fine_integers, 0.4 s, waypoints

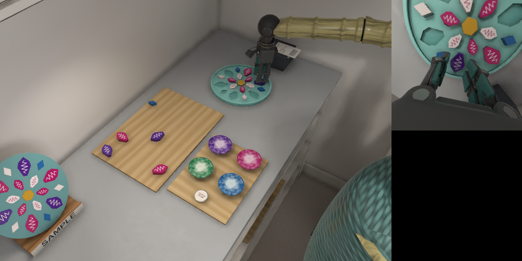R 731 -547 858, -1 1 -100, 71 -70 -1, 40. Base. Camera 142 542 1823, 45 -51 -74, -75 -66 0
73101,-54651,85816,-28875,-12144,92,4027,0,0,0

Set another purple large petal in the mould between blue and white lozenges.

74763,-46843,89915,-28499,-13021,108,4624,5,1,4
